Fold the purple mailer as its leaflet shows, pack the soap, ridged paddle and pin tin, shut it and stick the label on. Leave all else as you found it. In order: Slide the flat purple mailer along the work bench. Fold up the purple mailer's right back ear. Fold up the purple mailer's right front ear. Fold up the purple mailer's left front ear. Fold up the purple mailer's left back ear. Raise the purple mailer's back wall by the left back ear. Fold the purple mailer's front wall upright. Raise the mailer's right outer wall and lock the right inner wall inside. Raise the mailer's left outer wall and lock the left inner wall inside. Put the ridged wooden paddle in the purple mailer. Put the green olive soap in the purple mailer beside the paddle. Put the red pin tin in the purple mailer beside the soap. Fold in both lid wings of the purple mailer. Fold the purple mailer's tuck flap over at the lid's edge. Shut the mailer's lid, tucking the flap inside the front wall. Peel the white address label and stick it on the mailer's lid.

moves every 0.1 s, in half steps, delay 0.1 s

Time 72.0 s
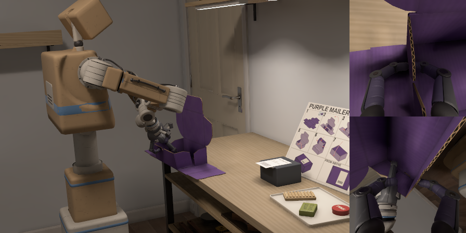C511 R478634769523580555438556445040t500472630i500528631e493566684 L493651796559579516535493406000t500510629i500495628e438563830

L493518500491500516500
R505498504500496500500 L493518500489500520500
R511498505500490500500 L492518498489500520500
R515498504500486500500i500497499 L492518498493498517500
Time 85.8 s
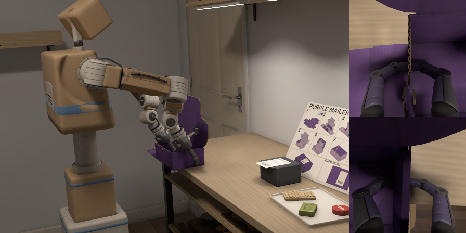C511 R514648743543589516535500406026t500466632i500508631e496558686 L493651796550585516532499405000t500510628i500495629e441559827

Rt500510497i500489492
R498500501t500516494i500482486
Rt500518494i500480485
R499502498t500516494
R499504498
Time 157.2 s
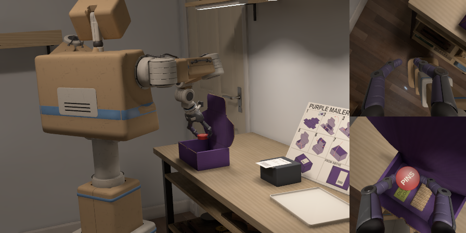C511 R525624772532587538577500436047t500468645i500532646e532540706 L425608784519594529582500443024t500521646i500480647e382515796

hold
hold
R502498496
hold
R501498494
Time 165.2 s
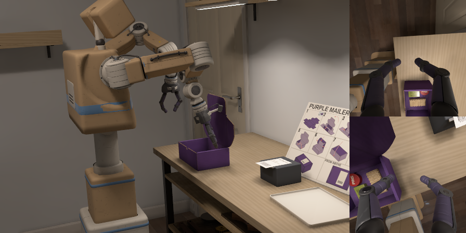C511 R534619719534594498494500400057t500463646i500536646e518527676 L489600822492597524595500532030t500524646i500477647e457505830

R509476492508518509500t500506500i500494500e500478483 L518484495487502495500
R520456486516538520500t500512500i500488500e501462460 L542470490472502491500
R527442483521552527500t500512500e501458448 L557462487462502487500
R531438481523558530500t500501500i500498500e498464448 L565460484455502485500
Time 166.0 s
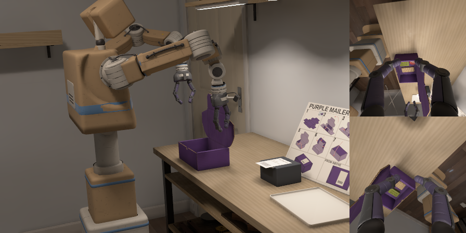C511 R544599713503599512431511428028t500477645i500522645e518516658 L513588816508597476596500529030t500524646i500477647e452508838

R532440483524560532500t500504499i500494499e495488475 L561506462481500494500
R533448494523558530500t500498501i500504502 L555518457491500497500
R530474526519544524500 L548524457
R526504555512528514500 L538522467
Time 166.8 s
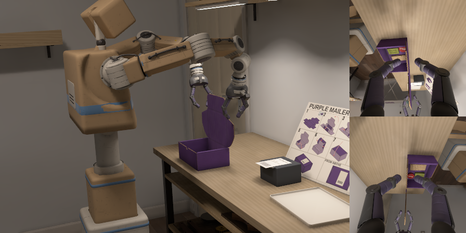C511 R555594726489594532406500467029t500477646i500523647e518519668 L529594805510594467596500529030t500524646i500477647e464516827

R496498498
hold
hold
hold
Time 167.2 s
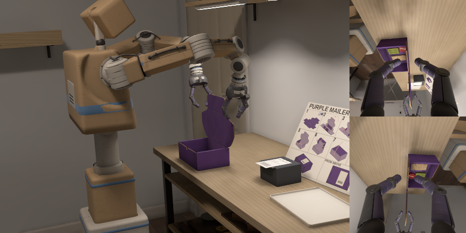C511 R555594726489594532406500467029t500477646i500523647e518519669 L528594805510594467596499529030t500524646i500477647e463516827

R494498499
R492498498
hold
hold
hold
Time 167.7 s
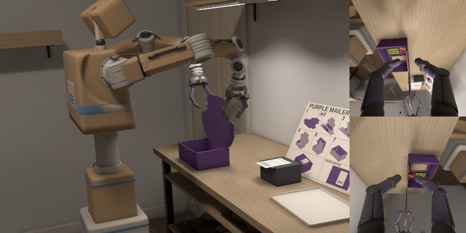C511 R555594726489594532406500467029t500477646i500523647e518519668 L528594805510594467596499529030t500524646i500477647e463516827

R492514503 L497514492
R490528507 L498528487500498500500
R490536510 L499536484
R491538511500502500500 L500538486
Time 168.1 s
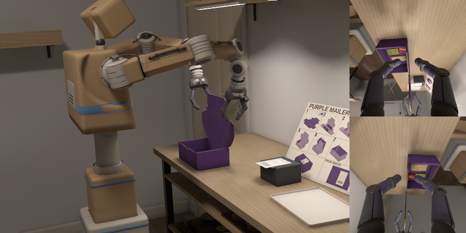C511 R554598727489594532406500467029t500477646i500523647e519523668 L529598803510594467596500529030t500524646i500477647e465519827

R491536511 L500536486
R492528510 L499530488
R492516506 L497516492
hold
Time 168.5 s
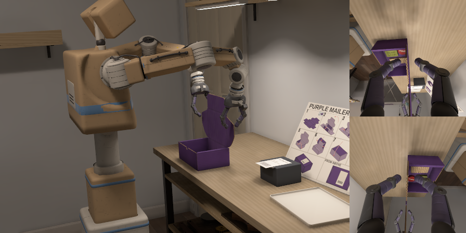C511 R553605729489594532405500468029t500477646i500523647e519527670 L529605801510594467596500529030t500524646i500477647e466523826

hold
hold
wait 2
R497496499 L496498498
hold
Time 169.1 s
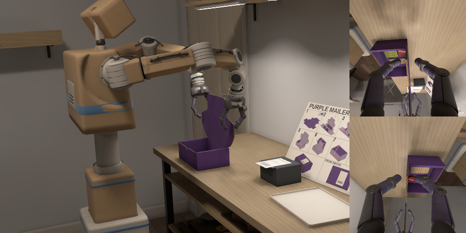C511 R553606729489594532405500468029t500477646i500523647e519527670 L530605801510594468596500529030t500524646i500477647e466523826

hold
R496498498
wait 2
Rt500504500i500495500 Lt500495500i500506500
hold
Rt500504500i500495500 Lt500495500i500506500
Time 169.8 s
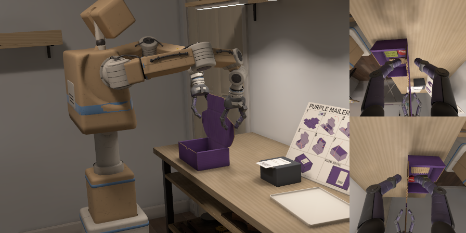C511 R553606729489594532405500468024t500480646i500520647e519527670 L530605800510594468596500529023t500520646i500480647e466523826

Rt500504500i500495500 Lt500495500i500506500
Rt500504500i500495500 Lt500495500i500506500
Rt500504500i500495500 Lt500495500i500506500
Rt500504500i500495500 Lt500495500i500506500
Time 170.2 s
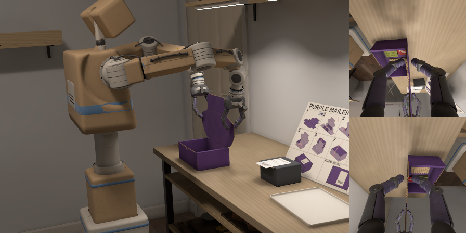C511 R553606729489594532405500468014t500484646i500515647e519527670 L530605800510594468596500529011t500515646i500487647e466523826

Rt500504500i500495500 Lt500495500i500506500
Rt500504500i500495500 Lt500495500i500506500
Rt500504500i500495500 Lt500495500i500506499
Rt500504500i500495500 Lt500495500i500502499
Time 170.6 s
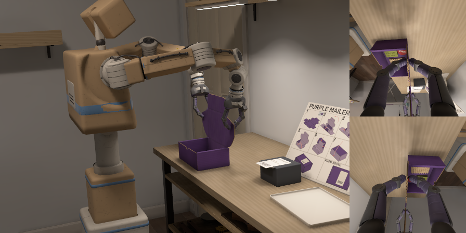C511 R553606729489594532405500468004t500489646i500509647e519527670 L529605800510594468596500529001t500509646i500492648e466523826

Rt500504500i500495500 Lt500497498i500506497
Rt500501499i500497498 Lt500493496i500514493
Rt500506497i500490495 Lt500489493i500521489
Rt500510495i500483491 Lt500488494i500521489
Rt500512494i500482490 Li500519490
Ri500482491
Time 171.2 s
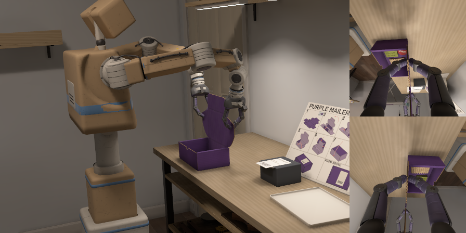C511 R553606729489594532405500468000t500492645i500506646e519527670 L530606800510594468596500529000t500508645i500494646e466523826

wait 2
R488496496500518500500 L488498496500478500500
R479498495500538500500 L480498492500458500500
R472496495500550500500 L475496488500448500500
R471496496500554500500 L475496485500444500500
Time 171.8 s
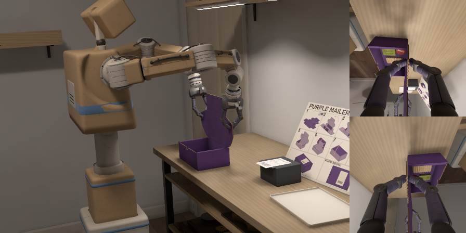C511 R550606729497594534400500490000t500492645i500506646e520529662 L527606799518594471585500552000t500508645i500494646e462524833

R471496501500554500500 L477496482500444500500
R472498505501556502500 L478498479497444499500
R471498508503558501500 L483498475497444499500e498504504
R472496512503558501500 L486498473498442501500e509500489
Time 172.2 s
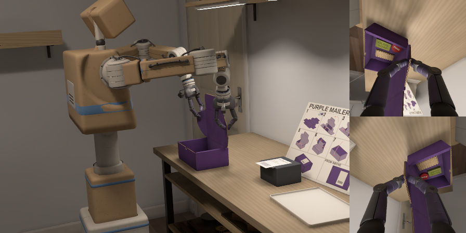C511 R546606729511594532405500530000t500490645i500505646e520531656 L523606797528594481557500582000t500509646i500494646e459525838

R471496515501558502500 L487496470498442501500e517500479
R473498517501558502500 L488496469497442499500
R475498520502558503500t500513494i500485492e499488537 L491498470496442501500
R478498520506556505500e497480538 L494498470493444500500
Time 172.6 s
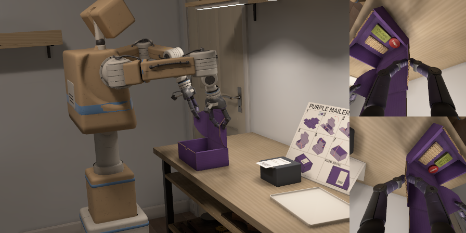C511 R541605732522594527426499567000t500491645i500505646e521531661 L521605792534594492519501598000t500509646i500495646e462525834

R478498520509556506500e497484541 L494498470490446500500
R478500520511554505500e496486537 L494500470489446498500
R475504517514548503500e497492527 L492504471488452494500
R474508511516542499500e500518514 L486508473488458489500i500517492
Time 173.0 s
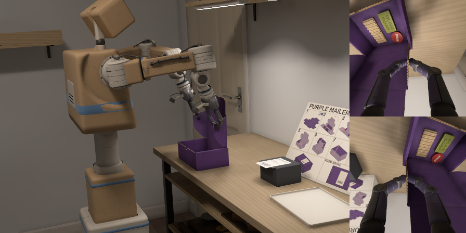C511 R537606735529592524456491589000t500491645i500505646e520528667 L521606787538593499481509598000t500508646i500494646e465527829

R469514504518530495500 L477516474489470484500
R463522499520518491500 L470522477490482478500
R463528492520506486500 L464530483491494477500
R462534487520498484500 L462536487493502476500
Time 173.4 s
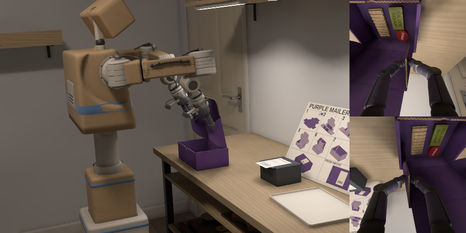C511 R531610735539586532469480593000t500492645i500506646e521534666 L516610782551586498469520593000t500508645i500494647e465532831

R465540488517494483500 L464540491496506476500
R470542489515494483500 L469542490498506477500
R473544489514496478500 L472544491503504476500i500519490
R476544490513496476500 L474544491505504475500e489558505
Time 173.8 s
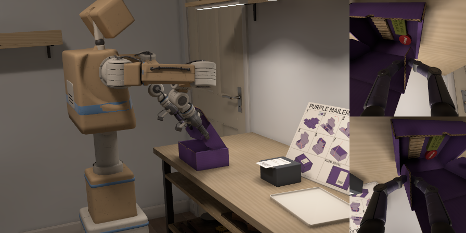C511 R525618734549576543463474589000t500492645i500506646e520546661 L510618780565576495476527593000t500508645i500494647e462543834

R478540493510496479500e492552474 L480540492506504477500e486550507
R481534496508498480500e496516488 L483534493505502479500e492526506
R489522495504500485500e501488502 L488522496504500485500e502506499
Rt500511495i500482491e503484505 L493508500503500493500e503494498
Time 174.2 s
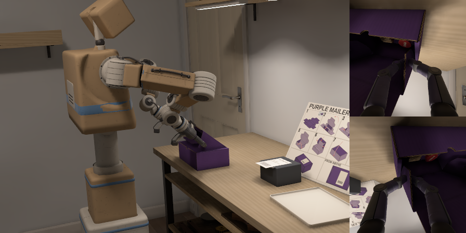C511 R522625733559565548458474587000t500492645i500506646e519552658 L507625779576565497481526594000t500508645i500494647e461550835

Re502488503 Le503492498
Re502494503
R497498499e501496502
Re502498499
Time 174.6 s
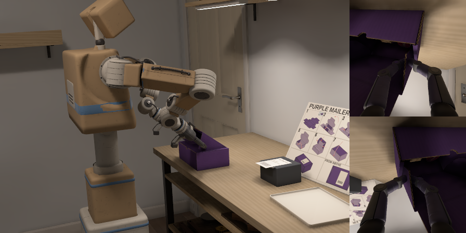C511 R522625732559565548458474587000t500492645i500506646e519551659 L507625780576565497481526595000t500508645i500494647e461549835

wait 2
Rt500506498i500491496 Lt500494498i500510496
Rt500501500i500499500 Lt500499500i500501500
Rt500498500i500502500 Lt500502500i500498500
Rt500496500i500504500 Lt500504500i500496500
Rt500489500i500512499 Lt500511500i500488499
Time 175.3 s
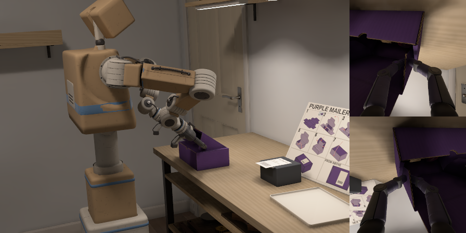C511 R522625732559565548458474587001t500490645i500508647e519551659 L507625779576565497481526595001t500510646i500492647e461549835

Rt500486500i500513500 Lt500515500i500486500
Rt500486500 Lt500514499i500489499
Rt500496500 Lt500504500i500495500
Rt500502500 Lt500498500
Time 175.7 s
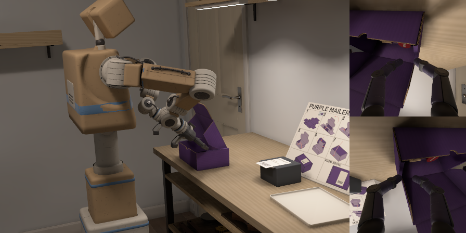C511 R522625732559565548458474587029t500475645i500520646e519551659 L507625779576565497481526595029t500525645i500480647e461549835

Rt500504501
hold
hold
hold
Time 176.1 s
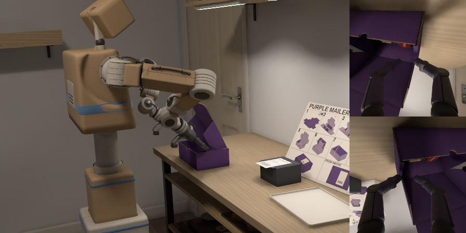C511 R522625732559565548458474587026t500478646i500521647e519551659 L507625779576565497481526595026t500522646i500479647e461549835

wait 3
R498496501 L499496498
hold
L499496498
R498496501502500499500
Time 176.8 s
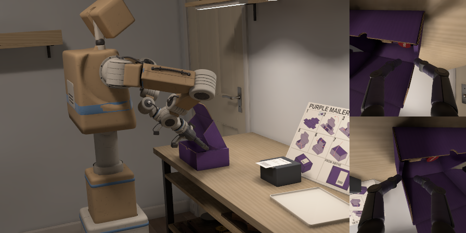C511 R522625732559565548458474587026t500478646i500521647e519551659 L507625779576565497481526595026t500522646i500479647e461549835

hold
R496496498500500500500t500498500i500502500 L497496499
R488488486497498502500e493530466 L487486499500502500500
R485476474492494503500e487550453 L476476497498506501500
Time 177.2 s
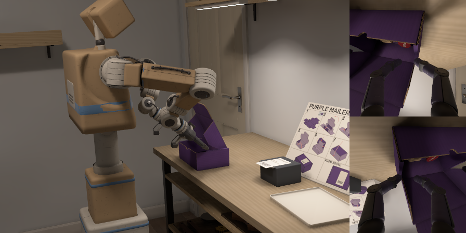C511 R522624732558566548457474587029t500477646i500522647e519552657 L506624779576565497482526595026t500522646i500479647e460550836

R485468461486490505500e491532477 L472470491493512505500e481482528
R495462450474484508500e509464506 L473466475490522510500e473474538
R502460440460478513500e517404503 L474464462485530513500
R507464437451470514500e514374481 L474458452480538516500
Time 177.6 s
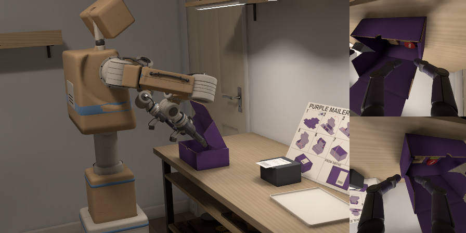C511 R520618722548577543448486584030t500476646i500523647e520547653 L501618775570569482493532595026t500522646i500479647e455545842

R512470440449456514500e499390457 L472454442474546518500
R520476455451442514500e491428448 L469448434473554517500
R532488476459434514500e491462462 L470444433471556515500
R539496493465430512500 L474442435471558511500
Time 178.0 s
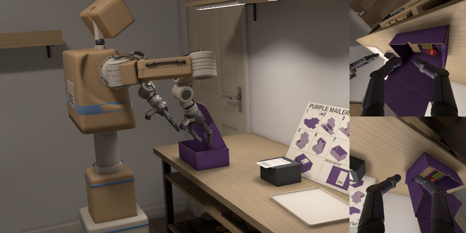C511 R524614712527592528420505560030t500476646i500523647e519531644 L494608761549570447521549585026t500522646i500479647e449538849

R542502500468426510500 L477440438470558506500
R540504501470424509500 L482438442471556496500
R538504503469426507500 L491436448471554483500
R537504504472424505500 L499438460475548471500
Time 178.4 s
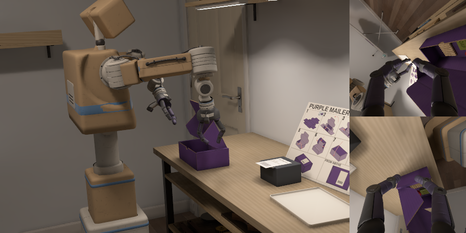C511 R533616712508599515401507509030t500476646i500523647e520528651 L490596748523555420552563558026t500522646i500479647e448538850

R537504508476422500500 L510440476480540458500e505502497
R536506509481422494500 L520448491488530448500e502496499
R535508512486422490500 L528454502498522441500
R533510516491420487500 L535462515505514438500
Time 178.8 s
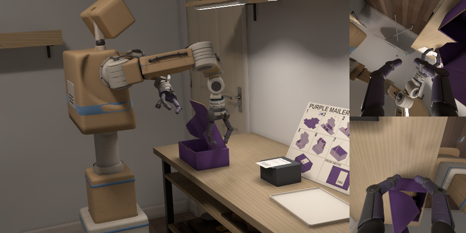C511 R541617714505600504412506453030t500476646i500523647e520526665 L494584745519541411583542537026t500522646i500479647e447537850

R530510518497420482500 L538468523511508439500
R529510521502420482500 L541472530518506439500
R528510522505422482500 L542476532525504441500
R529512524506422481500 L543480534529502443500e494472502
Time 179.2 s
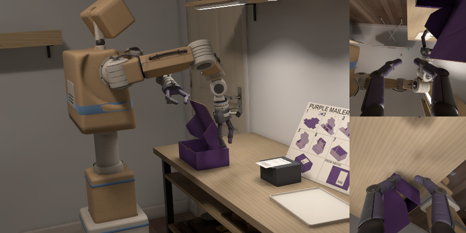C511 R548620719513599508453514413030t500476646i500523647e519525668 L504579752533540415594498535026t500522646i500479647e445533852

R528514527512422482500 L542482536533500446500e494468502
R527516532517424483500 L540484536535498449500e494472502
R527516539523424484500 L538486534535498452500e496478501
R523518540524428486500 L527490525527500465500e499484498
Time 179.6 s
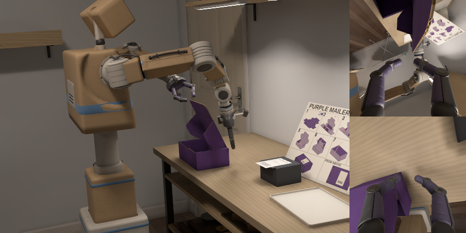C511 R554624726515595528509526404030t500476646i500523647e520528665 L513576760549544425585455529026t500522646i500479647e443527853

R522516538523436487500e506548491 L514494513515500483500
R515512529519452489500e505540497
R506506513511476495500e501522502
R499498503e499510503
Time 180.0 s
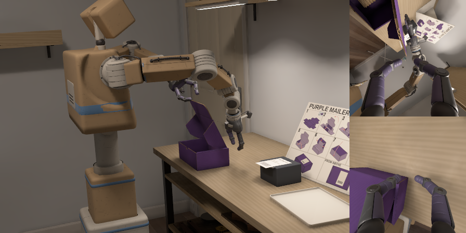C511 R558627733509590543542536417030t500476646i500523647e521534664 L515576762552545428581447526026t500522646i500479647e443526853

Re499508503
hold
hold
hold
L501508502
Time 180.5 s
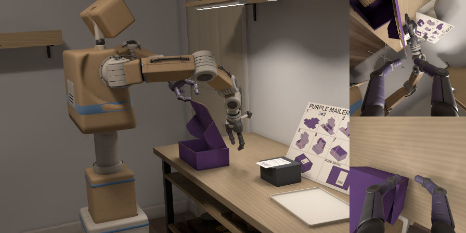C511 R558627733509590543542536417030t500476646i500523647e521535664 L515576762553545428581447526026t500522646i500479647e443526853

L504520502
L507528503
L508528504
L509528503
